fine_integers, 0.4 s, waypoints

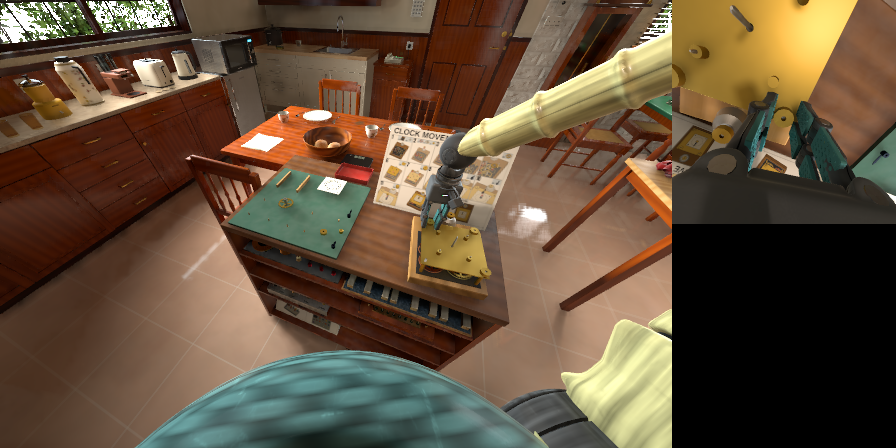R 601 -366 107, -1 0 -100, 31 95 0, 28. Base. Camera 131 -10 605, 70 -8 -71, -11 -99 0
60119,-36637,10679,-4917,-30898,18,2798,0,0,0

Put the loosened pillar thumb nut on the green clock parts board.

60039,-36619,10790,-18784,-25016,23,2801,5,3,3
